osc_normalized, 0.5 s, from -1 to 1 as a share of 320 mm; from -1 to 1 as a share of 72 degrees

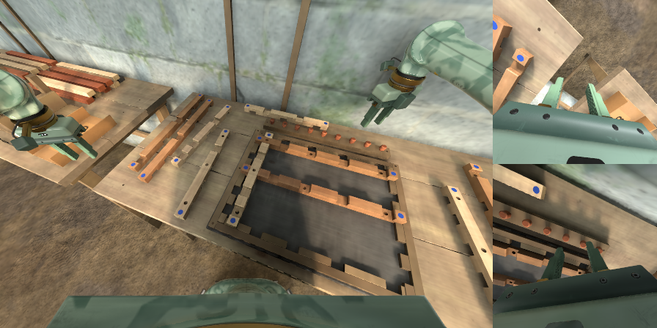R 605 -408 104, 1 0 -100, 26 -97 1, 43. L 497 496 67, 0 0 -100, -13 99 0, 44. Base. Head 0 54. Camera 181 0 454, 59 0 -81, 0 -100 0

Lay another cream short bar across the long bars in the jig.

[0.000, 0.000, 0.000, 0.000, 0.000, 0.000, 0.23, 0.000, 0.000, 0.000, 0.000, 0.000, 0.000, 0.20, 0.000, 0.014, -0.090, 0.000, 0.000]
